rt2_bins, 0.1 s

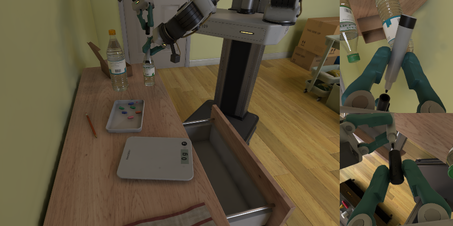R 471 -194 457, 27 48 -83, 3 -87 -49, 15. L 528 -142 387, 10 -76 -64, 82 -30 49, 14. Camera 1074 334 627, -66 -47 -58, -58 82 1

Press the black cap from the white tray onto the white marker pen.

0 128 128 128 128 128 128 255 128 128 128 128 128 128 255
